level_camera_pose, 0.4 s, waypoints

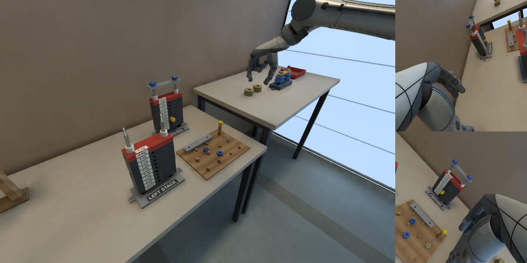R 222 210 613, 3 100 6, -80 -1 59, 24, tips 14 23 134, 16 79 136, 7 47 80, -11 44 71. L -501 200 306, 0 100 -1, -24 0 -97, 62, tips 12 -12 134, 26 -90 135, 7 -90 135, -11 -43 71. Base. Head -11 36. Camera 572, 0 59 81, 100 0 0
R555553403503600506420499559024t500500500i500500500m500500500r500500500 L375550326500600499476500403062t500500500i500500500m500500500r500500500 B500500500 E500500

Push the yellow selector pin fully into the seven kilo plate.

R542584423504599509411499545022t500501500i500499500m500500501 L375550327500600499476500403061t499500500m500499500
